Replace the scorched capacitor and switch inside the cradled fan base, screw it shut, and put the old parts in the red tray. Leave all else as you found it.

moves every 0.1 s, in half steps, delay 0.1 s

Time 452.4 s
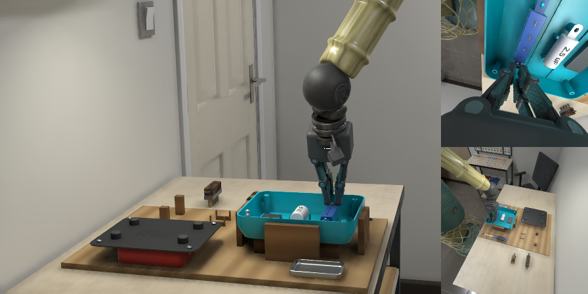C512 R549596593510594533405500530008e617451599

hold
hold
R502494499
R501488497
R499484498
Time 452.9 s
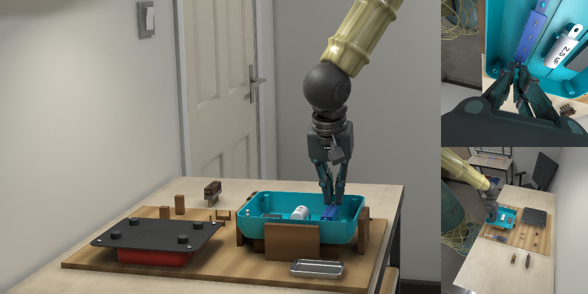C512 R549596593510594533405500530008e618451599

R500484500
R500490500
hold
hold
hold
hold
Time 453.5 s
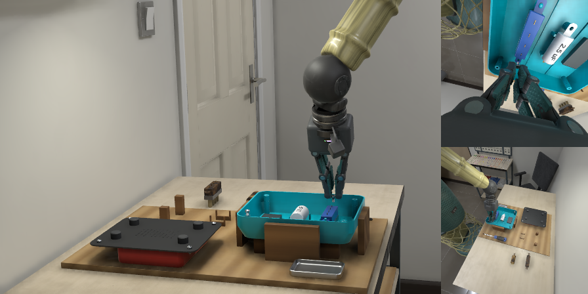C512 R549593593510594533405500530008e620450599

R500508500
R500514500
R500510500
hold
hold
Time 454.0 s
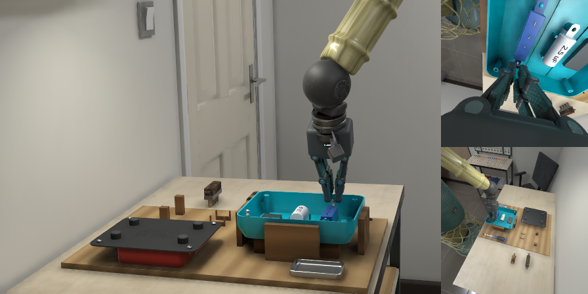C512 R549595593510594533405500530008e618451599

hold
R499502498
R500504500
R500506500
R500506500
R499506498
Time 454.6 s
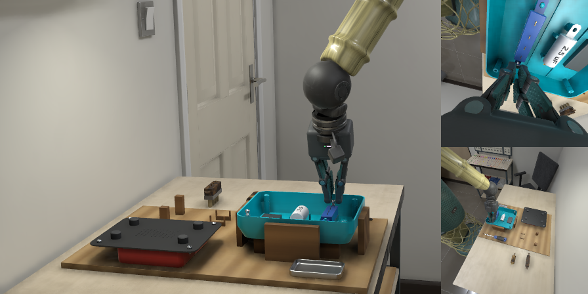C512 R549596593510594533405500530008e618451598

R499506498
R500500500
hold
hold
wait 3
R501494497e501498510
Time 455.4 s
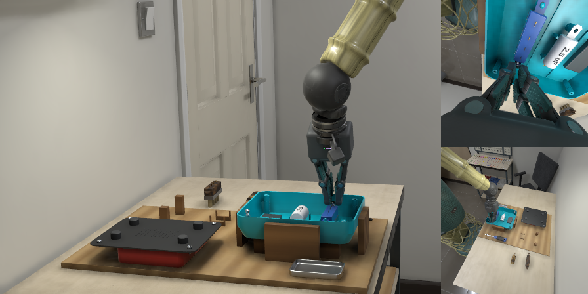C512 R549596593510594533405500530008e618451598

R501488497e503496522
R500484500e503496528
R498484501e501496529
Re500498519
hold
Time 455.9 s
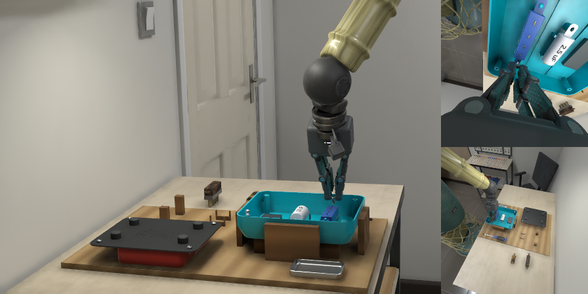C512 R549593593510594533405500530008e618450603

hold
hold
hold
R502504499
R502510499
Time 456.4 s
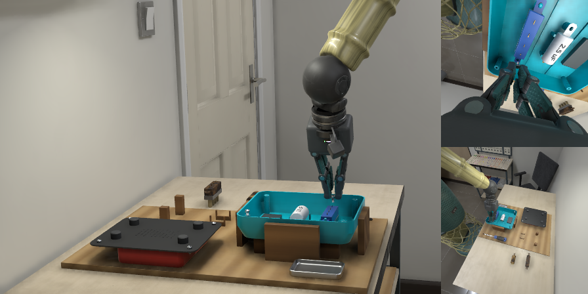C512 R549593593510594533405500530008e618450604

R502512499
R502510499
R502508499
R500506500
R498502501
